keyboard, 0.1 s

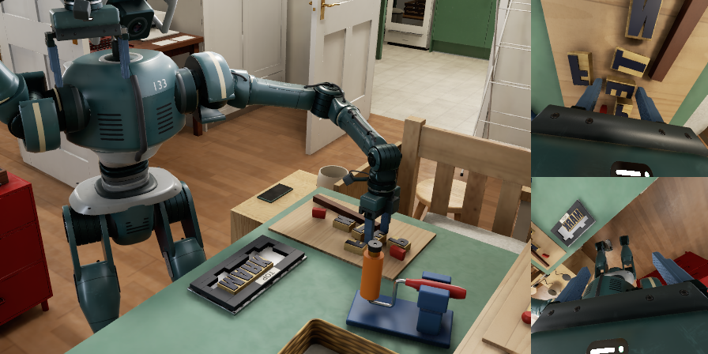R -316 299 1022, 0 100 0, -88 0 -47, 110. L 285 753 1208, 1 100 -1, 68 0 73, 60. Base. Camera 1627, 0 44 90, 100 -1 0

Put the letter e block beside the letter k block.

L> x21
